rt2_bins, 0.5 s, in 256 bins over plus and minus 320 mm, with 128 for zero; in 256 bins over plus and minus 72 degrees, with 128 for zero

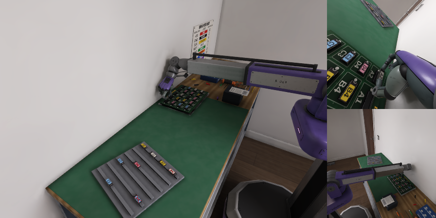R 822 -92 38, 4 1 -100, 20 98 2, 11, tips 17 25 105, 19 69 105, 7 33 71, -8 29 64, -18 31 57. Base. Camera 462 892 654, 30 -78 -55, -93 -37 2

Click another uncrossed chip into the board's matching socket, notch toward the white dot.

0 128 127 126 127 128 129 255 128 125 129 127 131 130 128 128 128 128 128 128 128 128 127 128 128 128
